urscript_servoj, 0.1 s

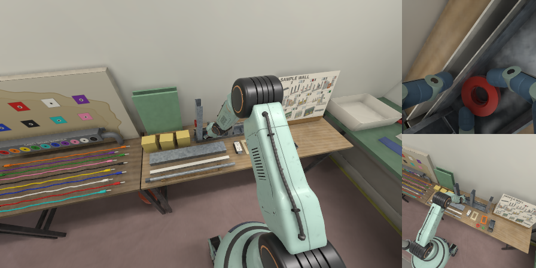R joints 1 51 99 -26 -12 -162, 644 8 34, 58 8 -81, -80 -10 -59, 43, tips 0 -28 146, 28 13 146, -27 12 146. Torso joints 311. Base. Head -12 50. Camera 45 194 759, 63 -13 -77, -21 -98 0
servoj([0.0215, 0.8896, 1.7335, -0.4482, -0.2125, -2.8213])
rq_move(178)
set_thumb([0.000, -0.028, 0.146])
set_index([0.028, 0.013, 0.146])
set_middle([-0.027, 0.012, 0.146])
set_torso([0.311])
set_base([0.000, 0.000, 0.0000])
set_head([-0.2084, 0.8741])

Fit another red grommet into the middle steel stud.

servoj([0.0219, 0.8527, 1.7608, -0.4686, -0.2040, -2.8013])
rq_move(209)
set_thumb([0.000, -0.025, 0.145])
set_index([0.019, 0.011, 0.143])
set_middle([-0.018, 0.011, 0.144])
set_base([0.000, 0.000, 0.0001])
